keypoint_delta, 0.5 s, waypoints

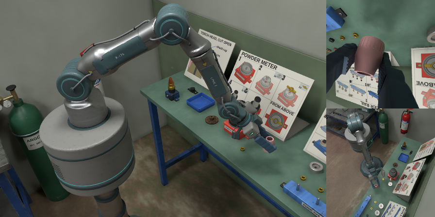R 336 880 930, 68 73 -4, 6 0 100, 43. Camera 1006, -6 59 81, 99 11 0

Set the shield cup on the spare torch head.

R442436542499506525488506506
